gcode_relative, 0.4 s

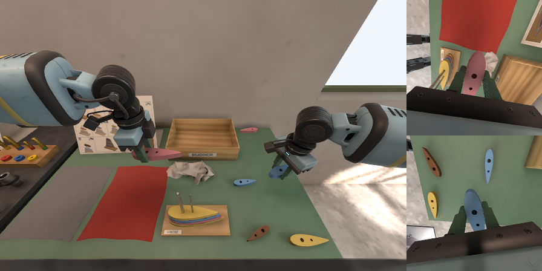R 421 -270 171, 0 0 -100, 95 31 0, 33. L 427 174 264, 1 0 -100, 100 0 1, 36. Base. Head 0 43. Camera 159 0 588, 73 0 -68, 0 -100 0

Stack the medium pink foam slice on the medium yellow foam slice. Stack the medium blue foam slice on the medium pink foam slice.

T1 G91 G1 X-21.3 Y18.9 Z22.8 A-0.2 B0.3 C-14.0 S32.6
T2 G91 G1 X-35.1 Y-72.7 Z7.9 A0.0 B0.0 C0.0 S35.1
